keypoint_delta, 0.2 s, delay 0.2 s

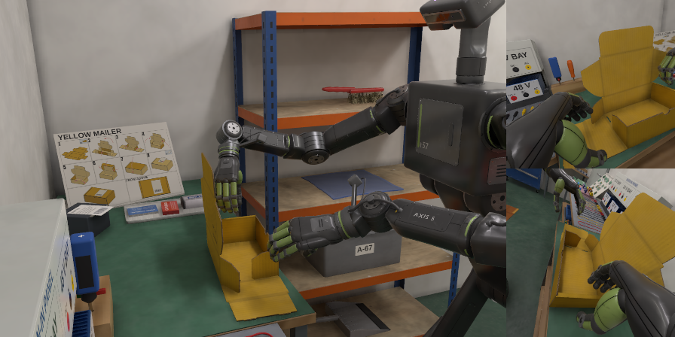R -59 443 1224, 13 99 -8, -18 -5 -98, 52, tips 15 16 124, 21 84 125, 4 81 125, -13 81 122, -28 83 109. L 73 444 925, -37 80 47, 93 32 19, 67, tips 15 -6 124, 21 -88 125, 4 -88 125, -12 -88 121, -27 -89 109. Base. Camera 556, -1 27 96, 100 3 0

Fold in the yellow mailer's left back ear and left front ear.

R531500438434502503459503510t499502500i500496500m500497500r500497500l500498500 L487527476534492524493498512t500510500i500490500m500490500r500490500l499490497 B500500500
